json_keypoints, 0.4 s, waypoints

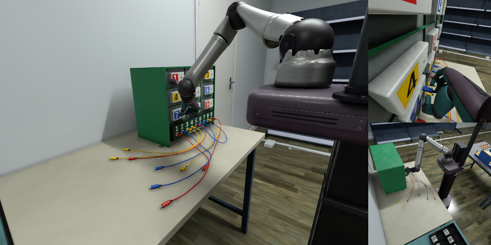R 581 -138 164, 51 -5 -86, -5 -100 3, 14, tips 17 26 107, 17 67 108, 7 44 68, -10 40 59, -22 40 53. Base. Camera -9 576 418, 61 -73 -31, -77 -63 -3
{"arm": {"points": [519.6, -131.4, 266.5, 581.7, -120.4, 163.0, 580.1, -154.7, 164.1], "thumb": [16.9, 26.2, 107.3], "index": [17.4, 67.1, 107.7], "middle": [6.5, 44.2, 68.0], "ring": [-10.0, 40.4, 59.3], "little": [-22.1, 40.5, 53.4]}, "base": [0.0, 0.0, 0.000]}

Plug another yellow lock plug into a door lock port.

{"arm": {"points": [506.8, -131.9, 284.3, 568.8, -122.3, 180.8, 567.3, -153.9, 181.8], "thumb": [17.0, 28.3, 106.9], "index": [17.1, 66.4, 108.0], "middle": [6.5, 43.3, 74.2], "ring": [-10.0, 41.3, 64.3], "little": [-21.6, 39.9, 57.3]}, "base": [0.1, 0.0, 0.000]}
